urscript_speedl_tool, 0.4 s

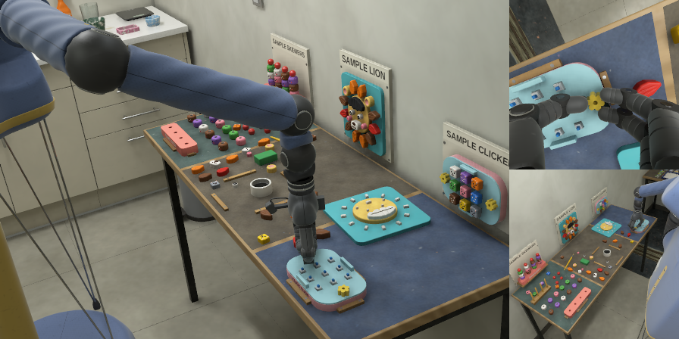R 24 902 1314, 0 100 0, 0 0 100, 15, tips 0 -20 158, 15 17 160, -15 17 160. Base. Camera 1735, -5 45 89, 99 11 0

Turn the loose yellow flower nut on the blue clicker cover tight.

speedl(in_tool([0.002, 0.003, 0.000, 0.00, 0.00, 1.84]), a=5)
rq_move(254)
set_thumb([0.000, 0.000, 0.000])
set_index([0.000, 0.000, 0.000])
set_middle([0.000, 0.000, 0.000])
set_base([0.000, 0.000, 0.000])
